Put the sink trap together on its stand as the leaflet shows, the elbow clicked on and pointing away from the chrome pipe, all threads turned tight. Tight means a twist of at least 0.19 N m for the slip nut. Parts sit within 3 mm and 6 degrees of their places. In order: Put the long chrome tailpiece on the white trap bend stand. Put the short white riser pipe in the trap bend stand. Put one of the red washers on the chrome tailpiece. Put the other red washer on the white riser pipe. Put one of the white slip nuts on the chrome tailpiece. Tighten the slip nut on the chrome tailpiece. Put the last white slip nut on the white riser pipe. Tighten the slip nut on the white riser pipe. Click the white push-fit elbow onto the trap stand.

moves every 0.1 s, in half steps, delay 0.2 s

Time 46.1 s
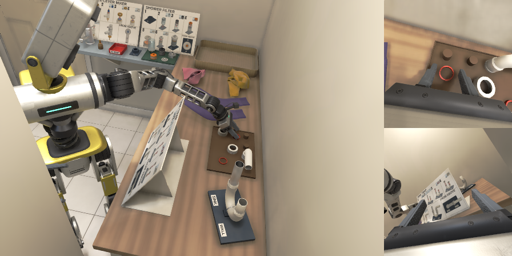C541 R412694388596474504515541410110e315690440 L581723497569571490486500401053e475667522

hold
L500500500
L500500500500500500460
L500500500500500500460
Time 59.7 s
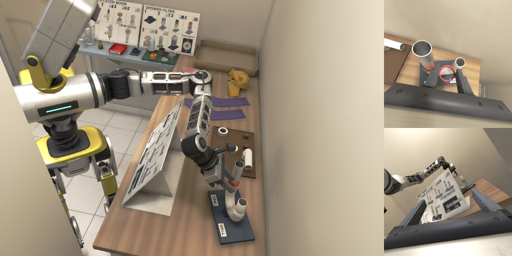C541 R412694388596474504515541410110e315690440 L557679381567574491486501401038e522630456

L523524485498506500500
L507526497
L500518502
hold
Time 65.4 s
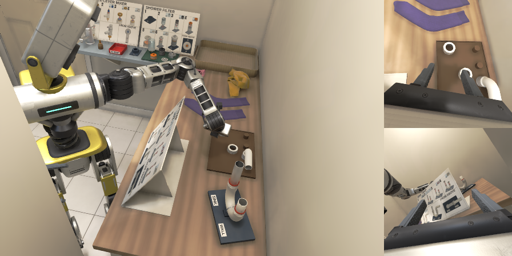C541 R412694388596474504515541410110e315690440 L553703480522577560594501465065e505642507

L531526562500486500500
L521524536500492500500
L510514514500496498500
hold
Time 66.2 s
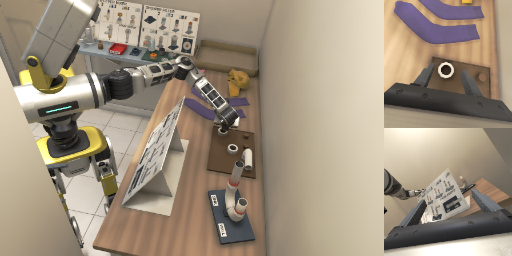C541 R412694388596474504515541410110e315690440 L562711500511577563599500484065e504642508

L500538510
L502546512
L502546512
L500540510498500502500
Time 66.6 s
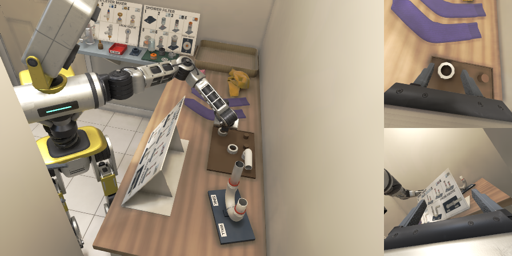C541 R412694388596474504515541410110e315690440 L562716502511577563599500484065e505642507

L501534508
L501520506e510496489
L502508502e505494495
Le505496497
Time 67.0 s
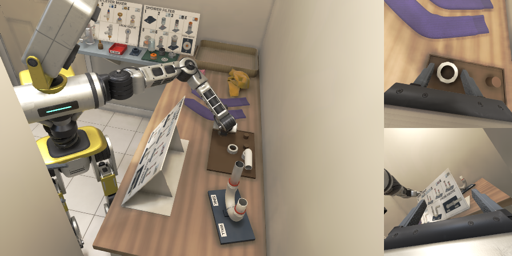C541 R412694388596474504515541410110e315690440 L562725504510578562599500484065e508641503

hold
hold
L500498498500500500460
L500500500500500500460
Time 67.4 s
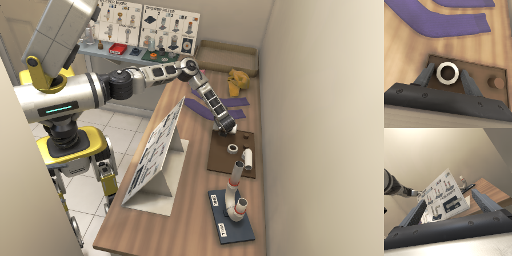C541 R412694388596474504515541410110e315690440 L563726504510578562599500484065e508640502

L500500500500500500460
L500500500500500500490
L500496500500500500490
L500480500500500500490
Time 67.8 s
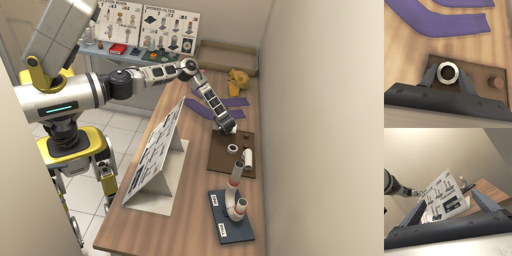C541 R412694388596474504515541410110e315690440 L563726504510578562599500484050e508640502

L500462500
L498454502
L500456502
L500472500
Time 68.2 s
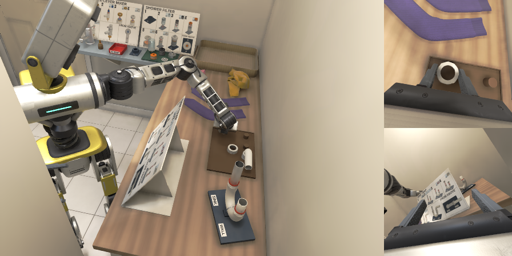C541 R412694388596474504515541410110e315690440 L562720504510578562599500484050e507640505

hold
hold
hold
L514486488500502500500
L533470473500506500500
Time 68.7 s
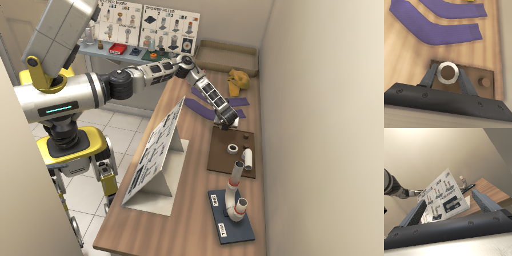C541 R412694388596474504515541410110e315690440 L562715504510578562599500484050e505639507

L548460451500508500500
L558458432502510498500
L560456421502514498500
L554456416500518500500
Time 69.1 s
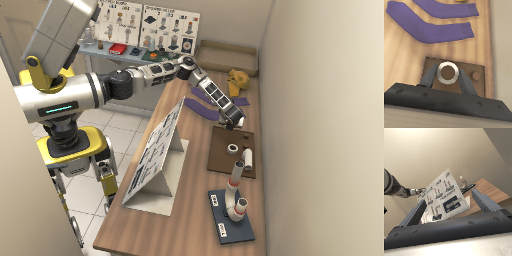C541 R412694388596474504515541410110e315690440 L570708496513578562598500479050e510639500

L545456412500520500500
L537454409500520500500
L531452406500524500500
L526452403500526498500e520488455
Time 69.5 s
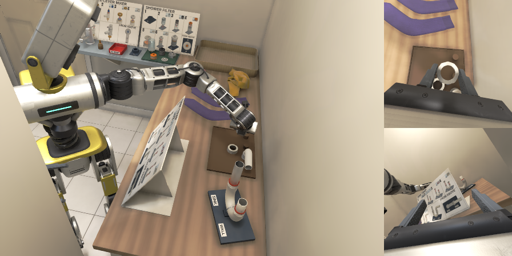C541 R412694388596474504515541410110e315690440 L580700479520577560595500468050e515639491

Re502498500 L518452404500528498500e515484456
L510450402500530500500e511484459
L502448403500530500500e510486461
L495448404500528500500e508484461
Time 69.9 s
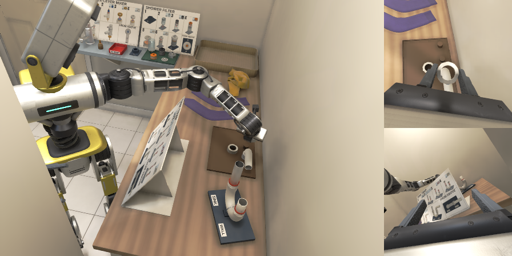C541 R412694388596474504515541410110e315690440 L586687455533577554585500447050e520636478

L487450405500528500500
L479450405500528500500
L473448406500524500500
L466450409500520500500
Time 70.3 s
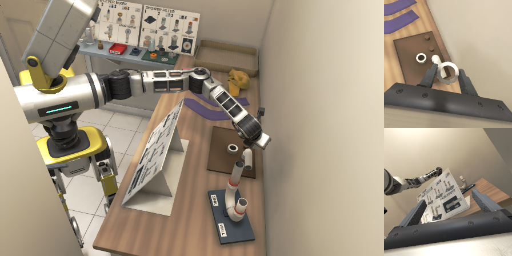C541 R412694388596474504515541410110e315690440 L584677436543577546573500432050e521633471

L458452412500520500500
L451454417500518500500
L442460422500514500500
L439466429500510500500
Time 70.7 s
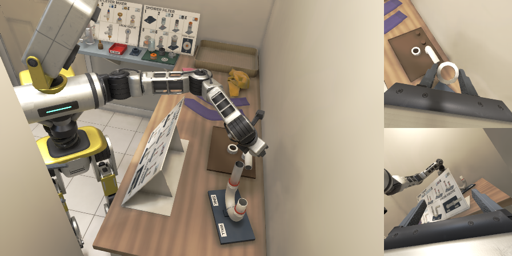C541 R412694388596474504515541410110e315690440 L576666416551577538560500420050e522629462

L448482447500508500500e497484469
L461500467e497484483
L480516485500502500500e497488493
L495524495e498496500
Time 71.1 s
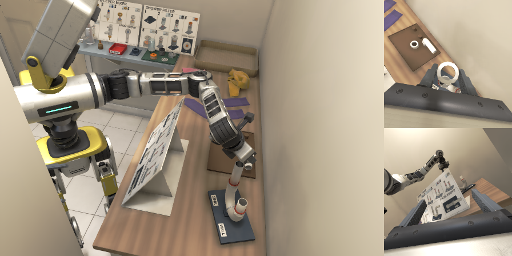C541 R412694387596474504515541410110e315690440 L563659401554577534553500415050e521626453

L500516500
hold
L500500500
hold
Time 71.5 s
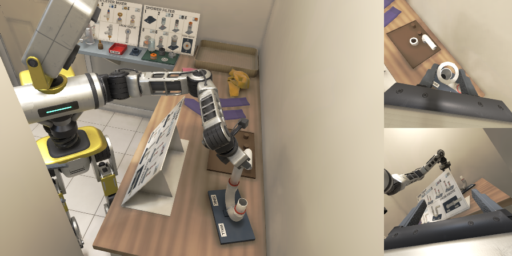C541 R412694388596474504515541410110e315690440 L560662399555577533552500414050e521624452

L500502500
L500508500
L500514500
L500516500
L500518502
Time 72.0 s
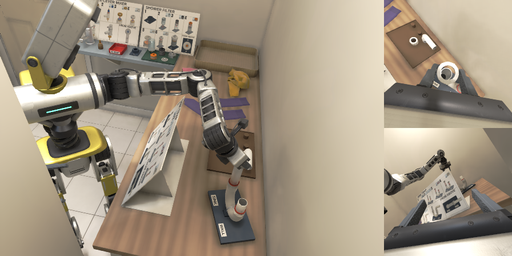C541 R412694388596474504515541410110e315690440 L560663399555577533552500415050e521625452

L500534502
L500552500
L500564498
L500570500
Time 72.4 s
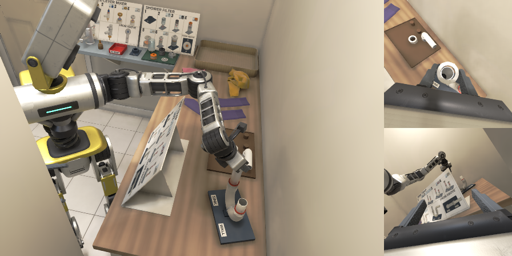C541 R412694388596474504515541410110e315690440 L560668399555577533552500415050e521627453

L500570500
L500564500
L500546500
L500528500
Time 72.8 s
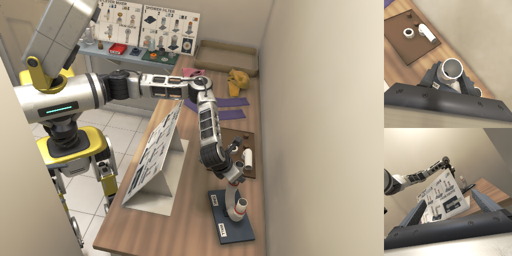C541 R412694388596474504515541410110e315690440 L560683399555577533552500415050e522632452

L500512500
L500504498
hold
hold
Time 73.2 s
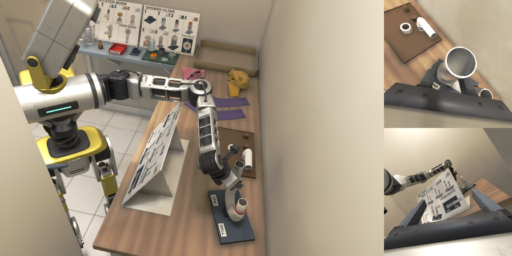C541 R412694388596474504515541410110e315690440 L560690399555577533552500415050e522635451

L500502498500516502500
L501502496500534502500
L501504494498554500500
L501504494498570502500e497496579
L501504492500582502500
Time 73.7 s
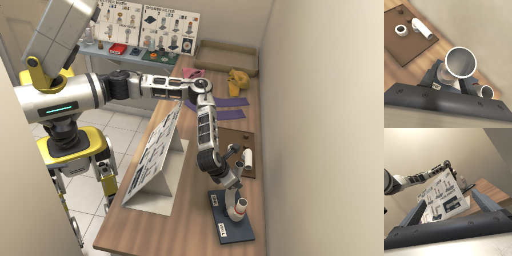C541 R412694388596474504515541410110e315690440 L560690399558577527541500409050e522635455

L499504492500586502500
L499504492500588502500
L497504491500586502500
L497504493500582502500
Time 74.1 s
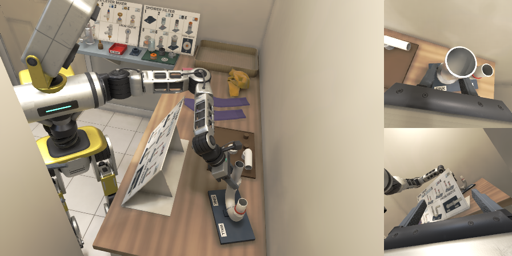C541 R411694388596474504515541410110e315690440 L561690398563577490484500401050e521635474

L495504493500580502500
L495504495500572502500
L495504495500566502500
L495504495500564500500
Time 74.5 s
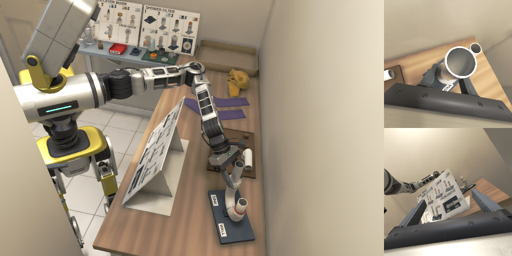C541 R412694388596474504515541410110e315690440 L560690397545577455429500430050e516638490

L494504497500562500500
L494504497500564502500
L494504497500566500500
L494504499502572500500
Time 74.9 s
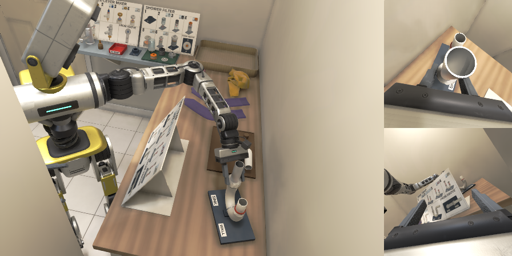C541 R412694388596474504515541410110e315690440 L559690396514577438403500478050e515638491

Re500502500 L494504499502578500500e527490431
L494502499500578500500
L494502501500576500500
L496502501500560500500
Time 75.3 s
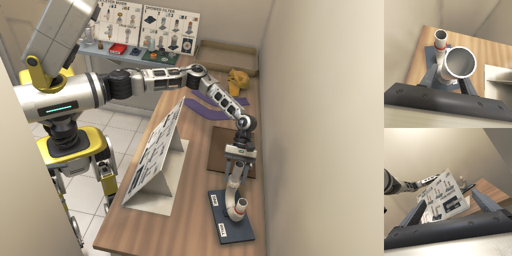C541 R412694388596474504515541410110e315690440 L558690396484577439403500526050e519637482

L498502500500540500511
L498502500500508500500
L500502498500476500500
L502498498500448500500
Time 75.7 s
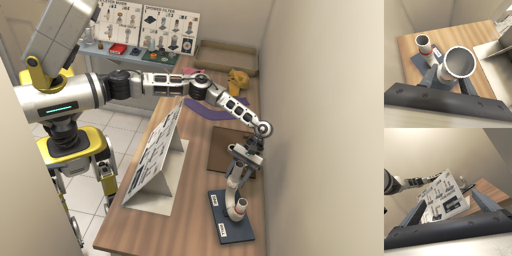C541 R412694388596474504515541410110e315690440 L557690397459577452424500565059e522637465

L504498499500430500500
L504498499500424500500
L504500499500422502500
L504500499500426502500
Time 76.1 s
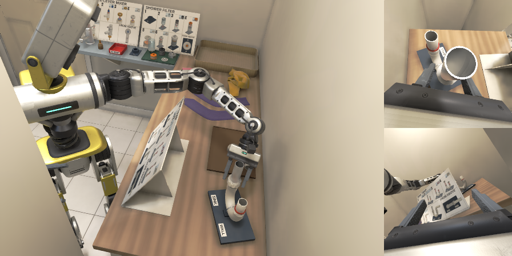C541 R412694388596474504515541410110e315690440 L558691396478578441406500535061e520637479

L504498499500432500500
L504500501500436500500
L504500501500436500500
L506500503500438500500
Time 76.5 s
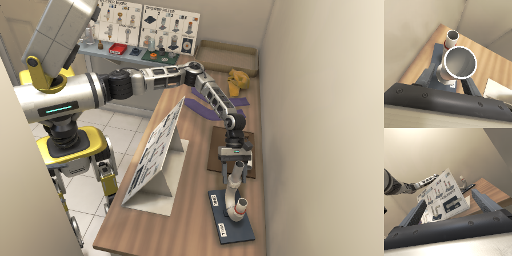C541 R412694388596474504515541410110e315690440 L559691396513578438402500480061e515638491

L506500503500436500500
L506502503500430500500
L506500503498424500500
Re502500500 L505498505498418500500e524482437
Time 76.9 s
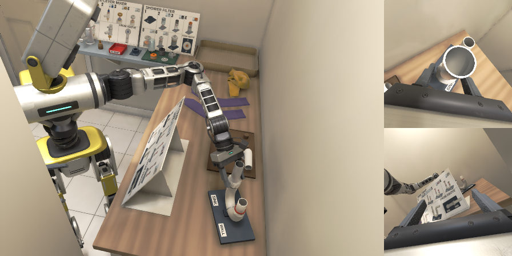C541 R412694388596474504515541410110e315690440 L560691397540578451422500437061e515638491

L503498505500414500500
L503498505500412500500
L501504506500414500500
L501500506500418500500
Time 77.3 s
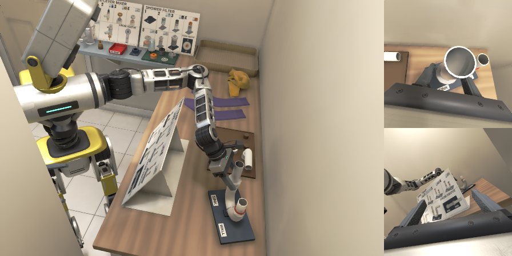C541 R412694388596474504515541410110e315690440 L560690397561577482472500404061e520635478

L499500506500422500500e504492412
L497500504500440500500
L498498502500462500460
L498500502500494500460
